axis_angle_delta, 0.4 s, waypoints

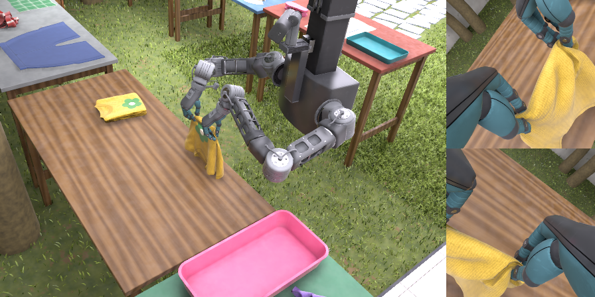R 459 -206 222, -24 -3 -97, 96 14 -24, 1, tips 15 37 125, 22 53 126, 5 52 126, -13 47 121. L 430 -65 218, -19 7 -98, -92 33 20, 1, tips 15 -35 125, 21 -52 125, 2 -50 126, -13 -47 122. Base. Camera 1093 1227 1335, -37 -68 -63, -90 44 6

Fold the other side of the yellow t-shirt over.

right position: 4.0 0.8 -2.1; rotation: 0.10 -0.99 -0.10 3.6; gripper: 0.0; thumb: 0.6 4.3 -2.5; index: -0.3 -2.7 -1.4; middle: 0.0 -1.6 -0.9; ring: 0.0 0.0 0.0
left position: 3.8 1.0 -2.1; rotation: -0.34 -0.94 -0.01 3.7; gripper: 0.0; thumb: 0.7 -4.5 -2.6; index: -0.3 2.5 -1.4; middle: 0.3 1.6 -0.9; ring: 0.0 0.0 0.0
base: 0.0 0.0 0.0
